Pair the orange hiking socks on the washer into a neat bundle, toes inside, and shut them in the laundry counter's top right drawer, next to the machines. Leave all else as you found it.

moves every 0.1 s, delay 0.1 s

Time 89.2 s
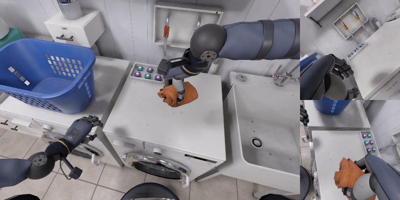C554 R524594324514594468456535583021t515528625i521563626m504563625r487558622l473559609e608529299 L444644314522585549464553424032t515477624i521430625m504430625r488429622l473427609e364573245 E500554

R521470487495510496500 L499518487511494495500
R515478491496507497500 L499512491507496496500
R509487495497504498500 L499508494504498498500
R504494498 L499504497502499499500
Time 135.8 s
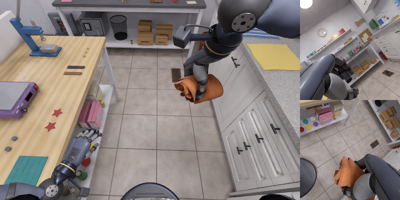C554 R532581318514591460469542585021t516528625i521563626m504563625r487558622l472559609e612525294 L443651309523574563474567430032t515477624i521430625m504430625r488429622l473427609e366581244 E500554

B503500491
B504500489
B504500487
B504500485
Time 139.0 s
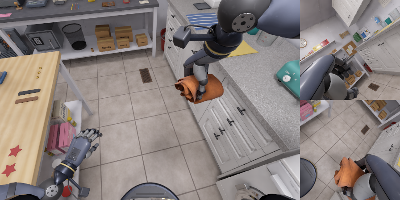C554 R532581318514590460469543585021t515528624i521563626m504563625r487558622l472559609e612525293 L443651309523574563474567430032t515477624i521430625m504430625r488429622l473427609e366581245 E500554

B506500483
B505500483
B505500484
B505500485
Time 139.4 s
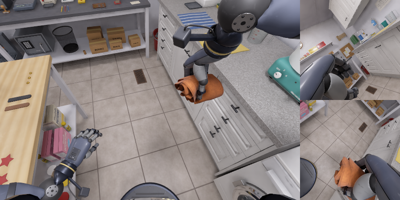C554 R532581318514590460469543585020t515528624i521563626m504563625r487558622l472559609e612525293 L443651309523574563474567430032t515477624i521430625m504430625r488429622l473427609e366581244 E500554

B504500487
B503500489
B503500491
B502500493
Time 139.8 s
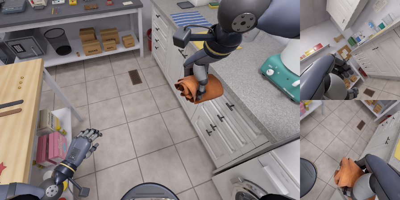C554 R532581318514590460469543585020t515528624i521563626m504563625r487558622l472559609e612525293 L443651309523574563474567430032t515477624i521430625m504430625r488429622l473427609e366581244 E500554

B502500496
hold
B500500499
B500500498
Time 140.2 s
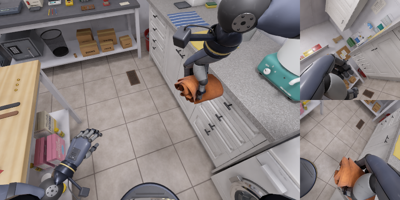C554 R532581318514590460469543585020t515528624i521563626m504563625r487558622l472559609e611525293 L443651309523574563474567430032t515477624i521430625m504430625r488429622l473427609e366581243 E500554

B502500495
B503500492
B503500490
B503500489
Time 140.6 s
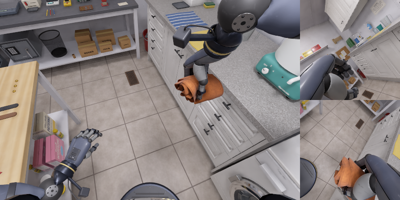C554 R532581318514591460469543585020t515528624i521563626m504563625r487558622l472559609e612525294 L443651309523574563474567430032t515477624i521430625m504430625r488429622l473427609e366581244 E500554

B504500487
B505500485
B505500484
B505500483
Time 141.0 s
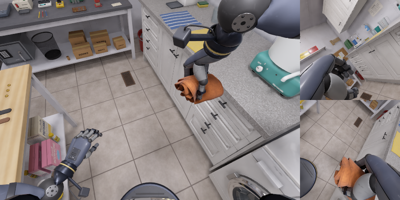C554 R532581318514591460469542585020t515528624i521563626m504563625r487558622l472559609e611525294 L443651309523574563474567430032t515477624i521430625m504430625r488429622l473427609e366581244 E500554

B506500483
B506500482
B506500483
B505500483
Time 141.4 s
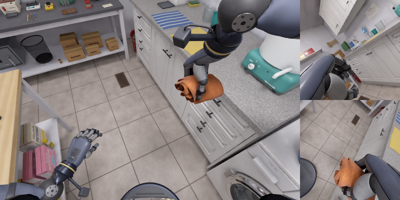C554 R532581318514590460469543585020t515528624i521563626m504563625r487558622l472559609e612525293 L443651309523574563474567430032t515477624i521430625m504430625r488429622l473427609e366581245 E500554

B505500484
B505500485
B505500487
B504500489
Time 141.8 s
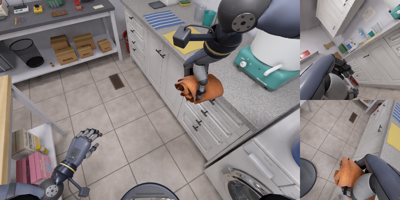C554 R532581318514591460469543585020t515528624i521563626m504563625r487558622l472559609e612525294 L443651309523574563474567430032t515477624i521430625m504430625r488429622l473427609e366581244 E500554

B503500490
B502500492
B502500495
hold
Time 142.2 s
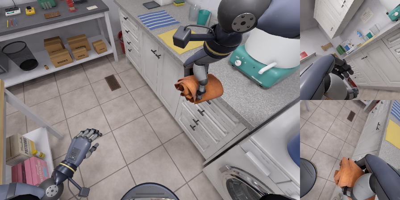C554 R532581318514590460469543585020t515528624i521563626m504563625r487558622l472559609e611525294 L443651309523574563474567430032t515477624i521430625m504430625r488429622l473427609e366581244 E500554

B500500499
L500500500 B500500498
B501500496
B502500494
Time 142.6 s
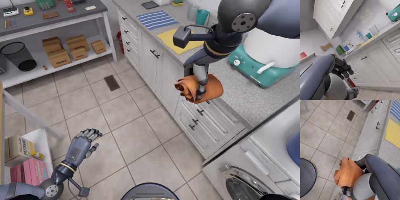C554 R532581318514590460469543585020t515528624i521563626m504563625r487558622l472559609e612525294 L443651309523574563474567430032t515477624i521430625m504430625r488429622l473427609e366581244 E500554

B503500491
B504500489
B504500487
B504500486
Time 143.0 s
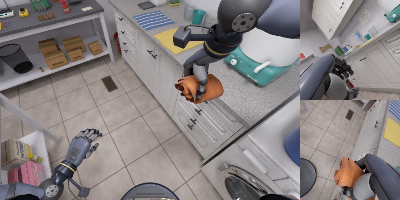C554 R532581318514590460469543585020t515528624i521563626m504563625r487558622l472559609e612525293 L443651309523574563474567430032t515477624i521430625m504430625r488429622l473427609e366581244 E500554

B505500485
B506500484
B506500483
B505500482
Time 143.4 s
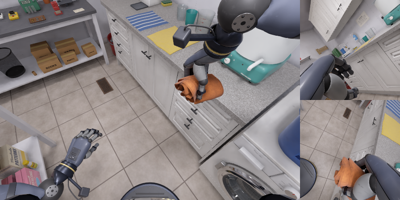C554 R532581318514591460469542585020t515528624i521563626m504563625r487558622l472559609e611525294 L443651309523574563474567430032t515477624i521430625m504430625r488429622l473427609e366581244 E500554

B505500482
B506500483
B506500484
B505500484
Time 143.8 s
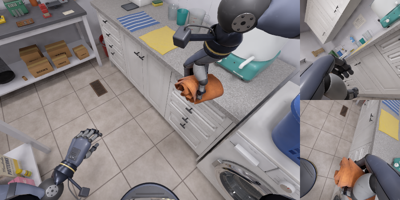C554 R532581318514591460469542585020t515528624i521563626m504563625r487558622l472559609e612525294 L443651309523574563474567430032t515477624i521430625m504430625r488429622l473427609e366581245 E500554

B505500485
B504500486
B504500488
B503500490
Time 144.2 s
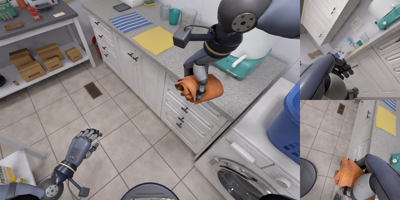C554 R532581318514590460469543585020t515528624i521563626m504563625r487558622l472559609e612525293 L443651309523574563474567430032t515477624i521430625m504430625r488429622l473427609e366581244 E500554

B503500492
B502500494
B501500496
hold
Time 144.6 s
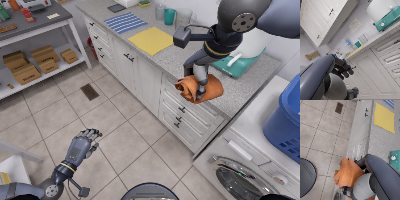C554 R532581318514590460469543585020t515528624i521563626m504563625r487558622l472559609e611525293 L443651309523574563474567430032t515477624i521430625m504430625r488429622l473427609e366581243 E500554

B501500499
B501500497
B502500495
B502500493
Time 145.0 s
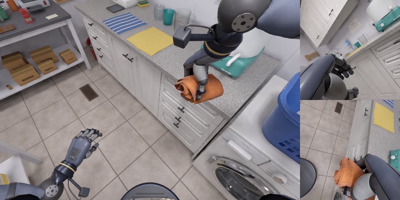C554 R532581318514591460469542585020t515528624i521563626m504563625r487558622l473559609e611525294 L443651309523574563474567430032t515477624i521430625m504430625r488429622l473427609e366581244 E500554

B503500491
B504500488
B504500486
B504500485
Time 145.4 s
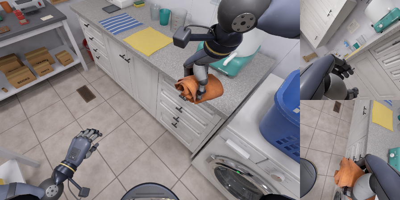C554 R532581318514591460469543585020t515528624i521563626m504563625r487558622l472559609e612525293 L443651309523574563474567430032t515477624i521430625m504430625r488429622l473427609e366581245 E500554

B505500485
B506500484
B506500483
B506500482
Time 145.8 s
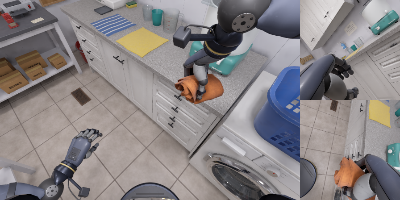C554 R532581318514591460469543585020t515528624i521563626m504563625r487558622l472559609e612525293 L443651309523574563474567430032t515477624i521430625m504430625r488429622l473427609e366581245 E500554

B506500482
B505500483
B505500484
B505500484
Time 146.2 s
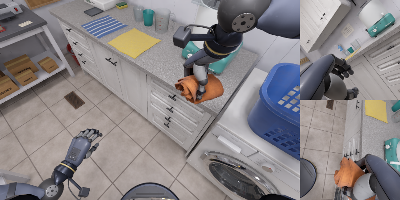C554 R532581318514590460469543585020t515528624i521563626m504563625r487558622l472559609e612525293 L443651309523574563474567430032t515477624i521430625m504430625r488429622l473427609e366581244 E500554

B505500485
B504500487
B504500489
B503500490
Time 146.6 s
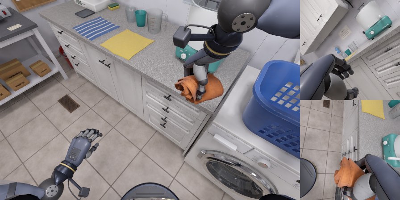C554 R532581318514590460469543585020t515528624i521563626m504563625r487558622l472559609e611525294 L443651309523574563474567430032t515477624i521430625m504430625r488429622l473427609e366581243 E500554

B503500492
B502500495
B501500497
hold
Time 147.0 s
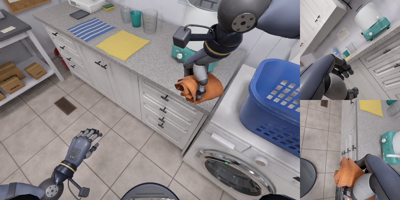C554 R532581318514591460469543585020t515528624i521563626m504563625r487558622l472559609e611525294 L443651309523574563474567430032t515477624i521430625m504430625r488429622l473427609e366581244 E500554

B500500498
B501500497
B502500494
B503500492
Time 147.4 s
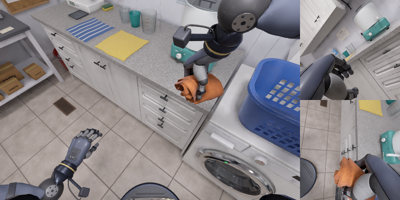C554 R532581318514591460469542585020t515528624i521563626m504563625r487558622l472559609e611525294 L443651309523574563474567430032t515477624i521430625m504430625r488429622l473427609e366581244 E500554

B503500490
B504500488
B505500486
B505500485
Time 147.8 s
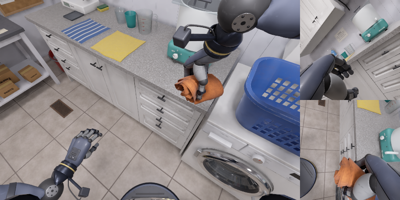C554 R532581318514591460469543585020t515528624i521563626m504563625r487558622l472559609e612525293 L443651309523574563474567430032t515477624i521430625m504430625r488429622l473427609e366581245 E500554

B505500484
B505500483
B506500483
B506500483
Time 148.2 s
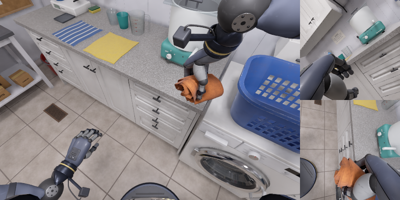C554 R532581318514590460469543585020t515528624i521563626m504563625r487558622l472559609e612525293 L443651309523574563474567430032t515477624i521430625m504430625r488429622l473427609e366581245 E500554

B506500483
B505500483
B505500483
B505500484
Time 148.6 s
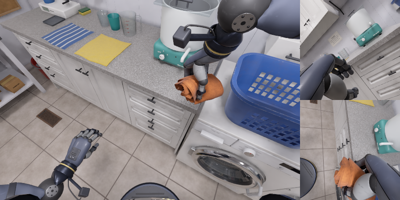C554 R532581318514590460469543585020t515528624i521563626m504563625r487558622l472559609e611525293 L443651309523574563474567430032t515477624i521430625m504430625r488429622l473427609e366581243 E500554

B505500486
B504500488
B503500490
B503500491
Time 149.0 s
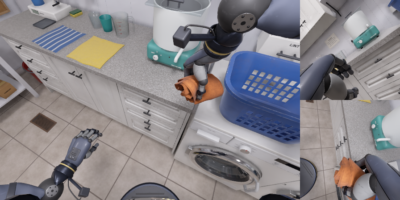C554 R532581318514590460469543585020t515528624i521563626m504563625r487558622l472559609e612525293 L443651309523574563474567430032t515477624i521430625m504430625r488429622l473427609e366581244 E500554

B502500493
B501500496
B501500498
B502500495
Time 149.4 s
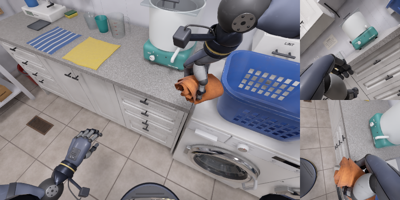C554 R532581318514590460469543585020t515528624i521563626m504563625r487558622l472559609e611525294 L443651309523574563474567430032t515477624i521430625m504430625r488429622l473427609e366581243 E500554

B504500488
B505500485
B503500489
hold
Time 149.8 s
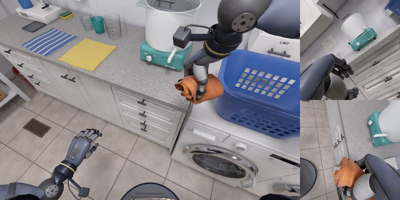C554 R532581318514590460469543585020t515528624i521563626m504563625r487558622l472559609e612525293 L443651309523574563474567430032t515477624i521430625m504430625r488429622l473427609e366581244 E500554

hold
hold
hold
hold
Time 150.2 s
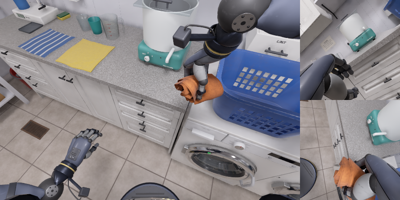C554 R532581318514591460469542585020t515528624i521563626m504563625r487558622l472559609e612525294 L443651309523574563474567430032t515477624i521430625m504430625r488429622l473427609e366581244 E500554

hold
hold
hold
hold
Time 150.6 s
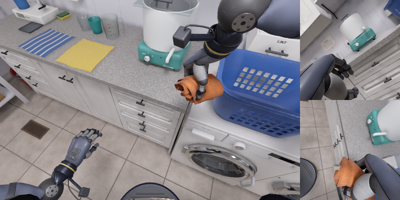C554 R532581318514590460469543585020t515528624i521563626m504563625r487558622l472559609e611525294 L443651309523574563474567430032t515477624i521430625m504430625r488429622l473427609e366581243 E500554

R500504500e500505500 L500505500e500505500
R500513500e500513500 L500513500e500513500
R500520500e500520500 L500519500e500519500
R500521500e500521500 L500521500e500521500
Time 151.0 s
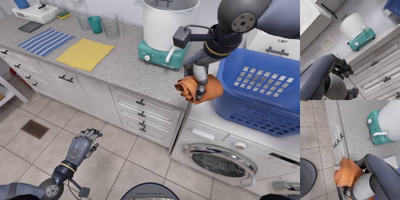C554 R532582318514590460469543585020t515528624i521563626m504563625r487558622l472559609e611526294 L443652309523574563474567430032t515477624i521430625m504430625r488429622l473427609e366582244 E500554

R500518500e500518500 L500518500e500518500
R500510500e500511500 L500511500e500511500
L500503500
hold
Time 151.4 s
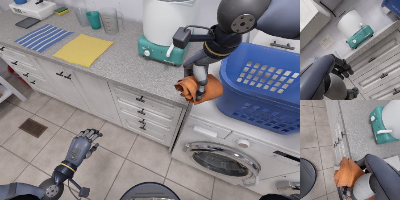C554 R532581318514590460469543585020t515528624i521563626m504563625r487558622l472559609e611525294 L443652309523574563474567430032t515477624i521430625m504430625r488429622l473427609e366581243 E500554

hold
hold
hold
L504502506501500500500t500499500i500501500m500501500r500501500l500501500
L509504514503500499500
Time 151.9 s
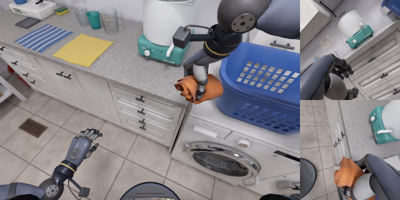C554 R532581318514590460469543585020t515528624i521563626m504563625r487558622l472559609e611525294 L443652309523574563474567430032t515477624i521430625m504430625r488429622l473427609e367582244 E500554

L516507525505501498500
L522510534506501497500
L525512539507501497500
L527512541507502497500
